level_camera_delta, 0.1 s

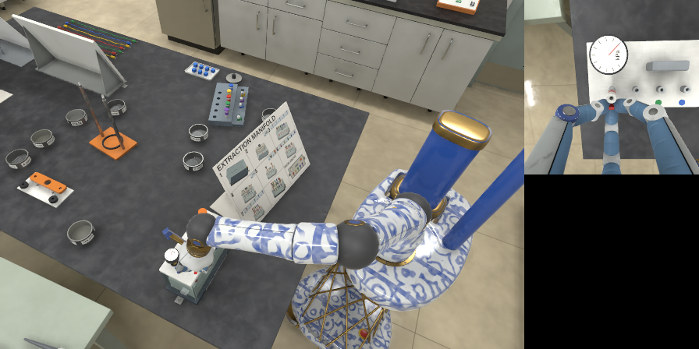R -160 935 415, -21 97 8, 82 13 55, 0, tips 0 -10 145, 9 5 145, -2 1 145. Base. Camera 1924, 3 78 63, 100 -4 0

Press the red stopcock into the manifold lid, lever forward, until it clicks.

R499506500499500499500t501508496i491492493m505497497 B500500500
